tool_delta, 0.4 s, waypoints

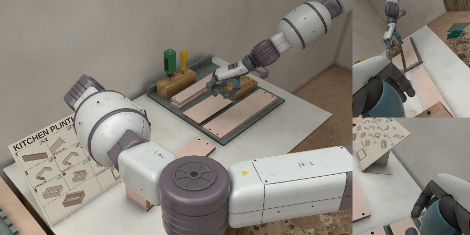R 177 915 1247, -20 98 1, -98 -20 9, 10, tips 24 36 133, 26 78 135, 8 55 93. L -130 782 843, 0 100 1, -66 1 -76, 50, tips 21 -23 153, 30 -93 154, 6 -93 154. Base. Camera 1078, 0 63 77, 100 0 0

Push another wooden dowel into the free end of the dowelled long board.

R409456498504497511498t500502500i500498500m500500499 L500500501500500500499t500500500i500501500m500501500 B500500500
